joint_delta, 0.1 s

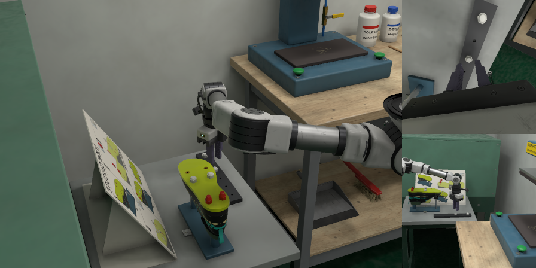R joints -35 100 103 90 80 77 -44, 795 -79 848, 1 0 -100, -14 -99 0, 26. Torso joints 613. Base. Camera 125 1052 1717, 46 -72 -51, -85 -52 -3

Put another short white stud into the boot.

R502493507499506493500500 B500500500
